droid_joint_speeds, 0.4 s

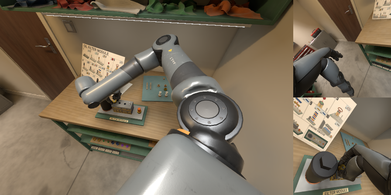R joints 78 61 -93 112 69 -100 156, 541 -247 116, 0 0 -100, 6 -100 0, 16, tips 12 29 123, 25 59 124, 6 66 125, -13 41 57. L joints 20 47 -7 128 39 -97 36, 544 272 254, 0 0 -100, -100 0 0, 96, tips 17 13 122, 29 -106 123, 6 -107 125, -18 -107 121. Torso joints 728. Base. Head -48 48. Camera 105 -58 621, 45 -50 -74, -74 -67 0

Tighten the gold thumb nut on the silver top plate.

[0.00, 0.21, -0.15, 0.27, -0.49, 0.33, -0.55, 0.77, -0.002, -0.020, 0.001, 0.000, 0.010, 0.001, 0.000, 0.012, 0.002, 0.000, 0.000, 0.000, -0.01, 0.00, 0.00, -0.01, -0.01, 0.02, -0.01, 0.00, 0.000, 0.000, 0.000, 0.000, 0.000, 0.000, 0.000, 0.000, 0.000, 0.000, 0.000, 0.000, 0.004, 0.000, 0.000, -0.002, 0.00, 0.00]
